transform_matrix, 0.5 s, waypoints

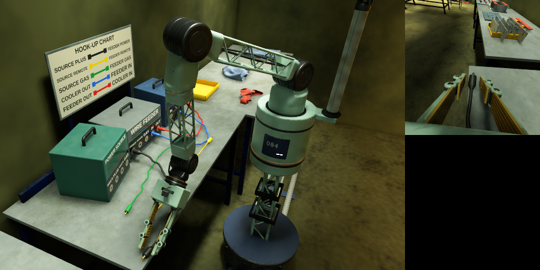R 818 -298 38, 72 -5 -70, -7 -100 0, 46. Base. Camera 1449 152 1006, -78 -32 -53, -41 91 4
matrix: 0.693 -0.074 0.717 0.818 -0.050 -0.997 -0.054 -0.298 0.719 0.001 -0.695 0.038; gripper: 0.046
base: 0.000 0.000 0.000

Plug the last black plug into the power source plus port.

matrix: 0.693 -0.080 0.717 0.819 -0.055 -0.997 -0.057 -0.298 0.719 0.000 -0.695 0.029; gripper: 0.006
